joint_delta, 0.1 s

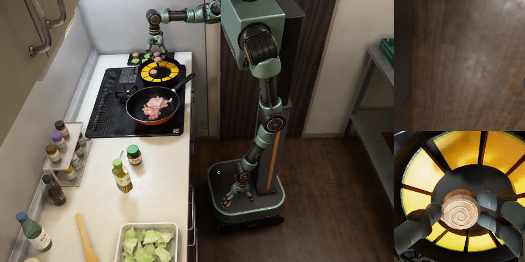R joints 2 49 101 55 -96 -144, 433 -429 984, 5 11 -99, -90 44 1, 33, tips 0 -25 145, 12 25 147, -12 25 146. L joints -17 6 43 -1 -20 1, 140 315 555, 10 9 -99, -99 4 -9, 126, tips 0 75 145, 12 -74 147, -12 -74 147. Torso joints 847. Base. Camera 434 1231 2063, -8 -69 -72, -99 16 -5

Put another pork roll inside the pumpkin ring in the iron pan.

R494499503502507486485t500502499i500498500m500498500 L500500500501500500500 B500500500
